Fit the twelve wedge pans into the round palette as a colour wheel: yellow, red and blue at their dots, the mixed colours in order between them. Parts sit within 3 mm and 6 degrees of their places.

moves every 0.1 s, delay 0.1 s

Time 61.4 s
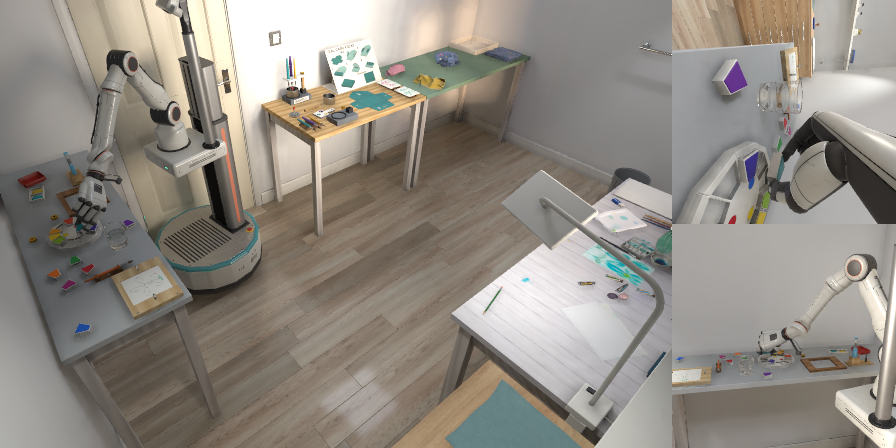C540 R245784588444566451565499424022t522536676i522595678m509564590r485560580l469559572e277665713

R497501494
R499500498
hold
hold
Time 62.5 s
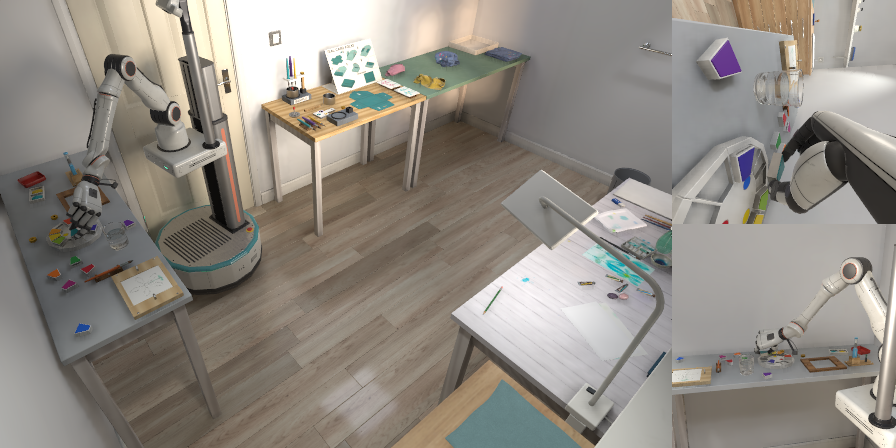C540 R243785583443566450564498424022t522536676i522595678m509564590r485560580l469559572e276667709

R501511502495499497500
R500510502495499497500
R499509502497500498500
R499506501498500498500
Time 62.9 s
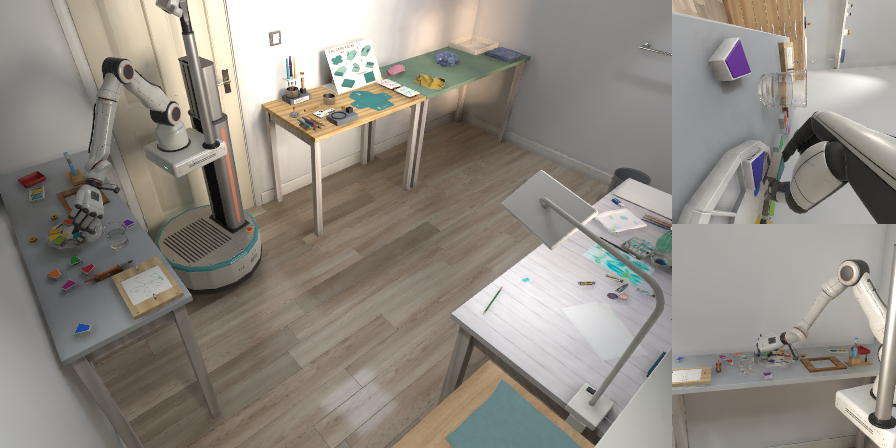C540 R243790583446565446565490424022t522536676i522595678m509564590r485560580l469559572e274669707

R499503502
R499501503
R498500504501500502500
R498500503503500503500
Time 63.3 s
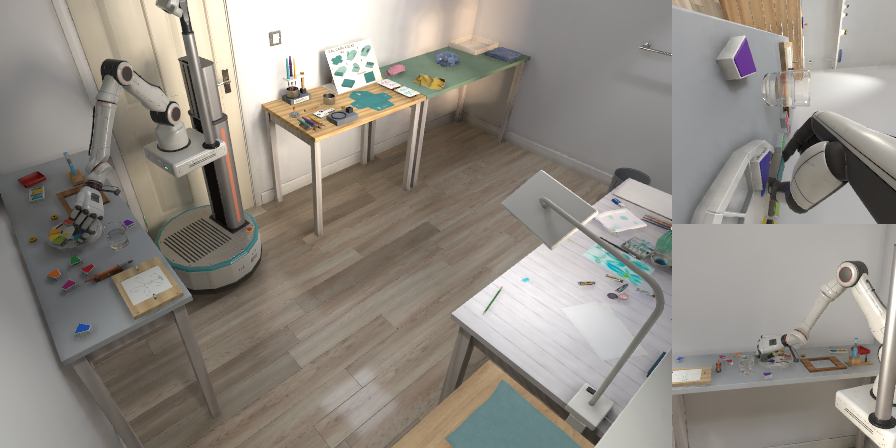C540 R243792584447565445565489425022t522536676i522595678m509564590r485560580l469559572e273671705

R500500501505500504500
R502501500506500505500
R502500501504501503500
hold
